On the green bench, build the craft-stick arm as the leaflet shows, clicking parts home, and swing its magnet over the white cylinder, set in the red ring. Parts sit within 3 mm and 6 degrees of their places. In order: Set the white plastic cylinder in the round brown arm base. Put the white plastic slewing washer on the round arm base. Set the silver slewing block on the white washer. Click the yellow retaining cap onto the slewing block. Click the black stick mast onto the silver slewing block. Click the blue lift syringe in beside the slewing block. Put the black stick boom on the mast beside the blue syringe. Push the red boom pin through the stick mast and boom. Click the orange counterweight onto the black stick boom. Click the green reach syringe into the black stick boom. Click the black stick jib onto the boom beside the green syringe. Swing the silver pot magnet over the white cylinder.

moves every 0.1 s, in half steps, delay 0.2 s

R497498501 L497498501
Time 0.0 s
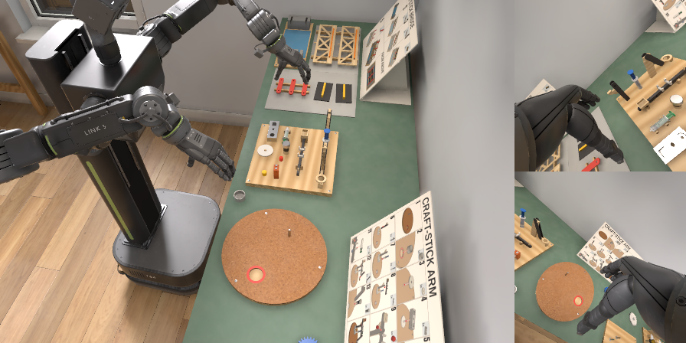C551 R463670393500600500597500477081t513490603i518589604m503590605r489590602l476588586e369636374 L515703513500600500403500523081t513510603i518411604m503410605r489410602l476412586e458658587

hold
Li501500500r500509501l500502501
Lm501500500r500536496l502520506
Li502500500m502500500r502554473l505545497
Lr502545457l506552474
Lr502522461l504534460
Lr501504479l502512467
Ll500501487
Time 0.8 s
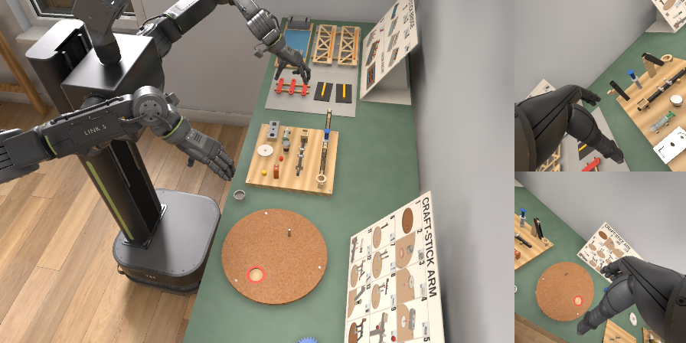C551 R463670393500600500597500477081t513490603i518589604m503590605r489590602l476588586e369636374 L515702513500600500403500523081t513510603i520411604m505410605r491466570l481464575e458658587

Ll501500498
Lr500499497l500499498
Ri501500500r500491501l500498501
Rm501500500r500464495l502480506 Lr500500498
Ri502500500m502500500r502446473l505455497 Lr500500499l500500499
Rr502455456l506448474
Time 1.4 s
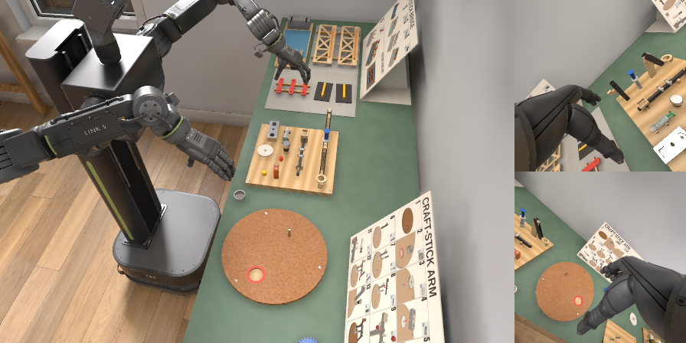C551 R463670393500600500597500477081t513490603i518589604m503590605r489585603l476586587e369636374 L515702513500600500403500523081t513511603i520411604m505410605r492466556l482467551e458658587

Rl504466460
Rr501496480l502488467
Rl500499487
Rr500501496l500500496
Rr500501496l500501498 B501497500
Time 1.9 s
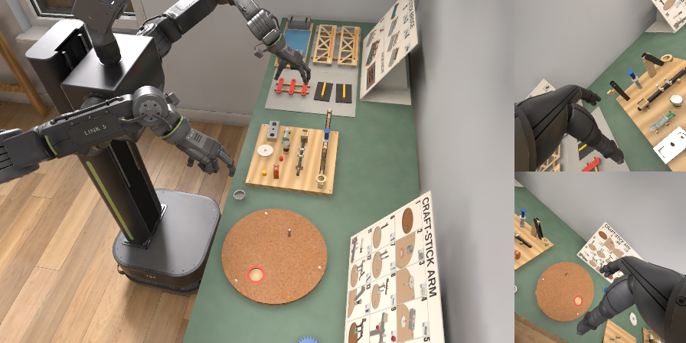C551 R463670393500600500597500477081t513489603i520589604m505590605r492533559l482532553e369636374 L515702513500600500403500523081t513511603i520411604m505410605r492466555l482467550e458658587

Rr500500498l501500499 B504488501
R498500499r500500499l500500499 B508476502
B512464504
B516454504
B519445505
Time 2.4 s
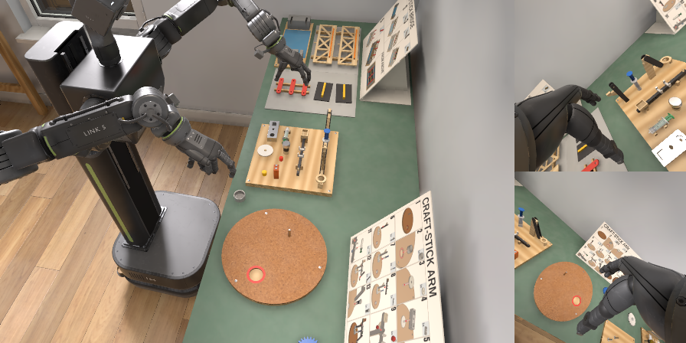C551 R464669389500600500597500478081t513489603i520589604m505590605r492533556l482532551e371636365 L516703509500600499403500523081t513511603i520411604m505410605r492466555l482467550e458658578

B521439506
B522436506
B522435506
B521436506
B520441506
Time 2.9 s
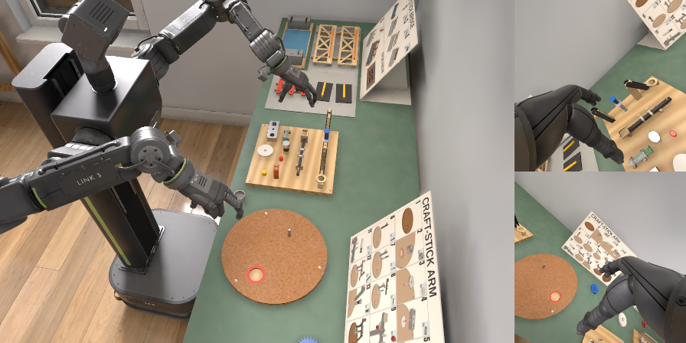C551 R470670358500600500598500479081t513489603i520589604m505590605r492534556l482532550e377636333 L519703479500600500402500521081t513511603i520411604m505410605r492466555l482467550e460658548

B518448505
L499500506 B515457504
B511467503
B507479501
hold
